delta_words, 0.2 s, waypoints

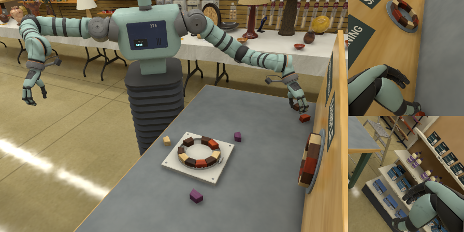R -571 433 818, 0 100 0, -37 0 -93, 41, tips 12 12 104, 17 66 105, 4 67 105. L 485 587 865, 20 98 -6, -26 11 96, 42, tips 13 -12 104, 18 -66 105, 3 -66 105. Base. Camera 676, -4 56 83, 100 8 0

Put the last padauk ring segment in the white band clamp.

R right 0 tipaway 0 open 1t500500500m500500500 L right 43 down 25 away 20 ccw 1 close 1t500500500i500500500m500500500 B501500500
